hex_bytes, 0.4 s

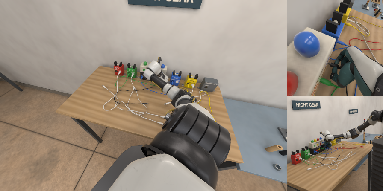R 161 592 664, -10 91 40, 94 22 -25, 0, tips 18 36 105, 19 56 107, 7 45 63, -10 43 56, -22 42 51. Base. Head -51 49. Camera 627, 1 76 65, 100 -1 0

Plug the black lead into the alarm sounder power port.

87B7DF8257A67F08EEFFF800800800800800800800800800800800800800800800800800800800800
